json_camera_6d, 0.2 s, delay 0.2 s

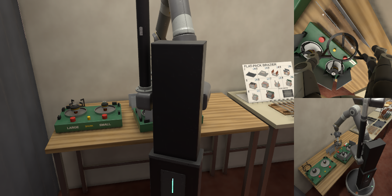R 89 -130 1505, 3 93 36, 58 -31 75, 122, tips 0 -76 176, 30 94 176, 0 70 179, -30 95 176. Base. Camera 656, -3 -93 -36
{"arm": {"position": [0.089, -0.130, 1.505], "rotation": [-0.812, -0.186, 0.553, 0.583, -0.308, 0.752], "gripper": 0.122, "thumb": [0.000, -0.076, 0.176], "index": [0.030, 0.094, 0.176], "middle": [0.000, 0.070, 0.179], "ring": [-0.030, 0.095, 0.176]}, "base": [0.000, 0.000, 0.000]}

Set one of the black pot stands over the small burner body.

{"arm": {"position": [-0.004, -0.121, 1.474], "rotation": [-0.807, -0.189, 0.560, 0.590, -0.306, 0.747], "gripper": 0.107, "thumb": [0.000, -0.049, 0.178], "index": [0.030, 0.094, 0.176], "middle": [0.000, 0.028, 0.177], "ring": [-0.030, 0.094, 0.177]}, "base": [0.000, 0.000, 0.000]}
